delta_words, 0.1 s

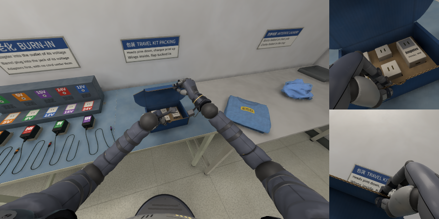R 55 336 505, -64 37 67, -11 -91 40, 0, tips 16 38 124, 19 50 125, 7 45 63, -10 43 56, -22 41 51. L 0 516 393, 39 91 11, 26 0 -96, 0, tips 15 -38 124, 21 -50 125, 4 -51 124, -12 -51 122, -28 -50 109. Head 1 46. Camera 587, 0 72 70, 100 0 0

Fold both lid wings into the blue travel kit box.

R down 27 away 2 tipaway 9 tipleft 3t503518493i501485493m500500500r500500500l501499501 L right 0 tipaway 0t501482494i499508497m500503498r500504498l501502499
